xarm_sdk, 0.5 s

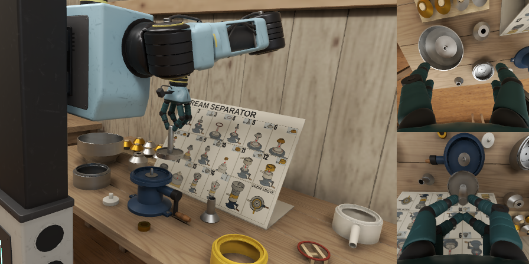R 361 0 261, 0 0 -100, -2 100 0, 13, tips 19 -14 130, 19 15 131, -19 6 128, -19 -6 128. L 383 385 301, 0 0 -100, -15 -99 0, 112, tips 19 66 131, 19 -66 131, -19 -66 131, -19 66 131. Base. Camera -368 -657 473, 77 59 -22, 62 -78 9
right.set_servo_cartesian([361.2, 0.2, 261.5, 180.0, -0.2, -178.6])
right.set_gripper_position(100)
right.move_thumb(18.6, -14.1, 130.4)
right.move_index(18.6, 15.2, 130.7)
right.move_middle(-18.6, 5.9, 127.5)
right.move_ring(-18.6, -5.6, 127.5)
left.set_servo_cartesian([382.9, 384.9, 301.4, -180.0, -0.1, -8.9])
left.set_gripper_position(850)
left.move_thumb(18.6, 66.1, 131.1)
left.move_index(18.6, -66.1, 131.0)
left.move_middle(-18.6, -66.1, 131.0)
left.move_ring(-18.6, 66.1, 131.0)
base.move(0.0, 0.0, 0.0)

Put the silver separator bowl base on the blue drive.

right.set_servo_cartesian([308.1, 0.6, 262.0, 179.9, -0.1, -178.6])
right.set_gripper_position(0)
right.move_thumb(18.6, -1.6, 125.5)
right.move_index(18.6, -4.5, 121.9)
right.move_middle(-18.6, -2.9, 123.1)
right.move_ring(-18.6, 3.1, 123.1)
left.set_servo_cartesian([381.4, 383.7, 302.6, -179.8, -0.3, -8.9])
